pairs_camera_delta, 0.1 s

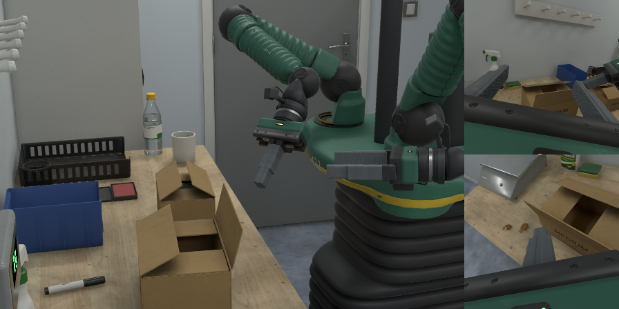R 62 55 1549, -38 83 -40, -84 -13 52, 0. L 194 18 1350, -97 0 26, 25 -20 95, 110. Camera 809, -1 -95 -32

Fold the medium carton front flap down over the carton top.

R: position x=-5 y=+45 z=+7 rotation rx=+5.5 ry=+5.5 rz=-0.7 | L: position x=+0 y=+0 z=+0 rotation rx=-0.1 ry=+0.1 rz=+0.1
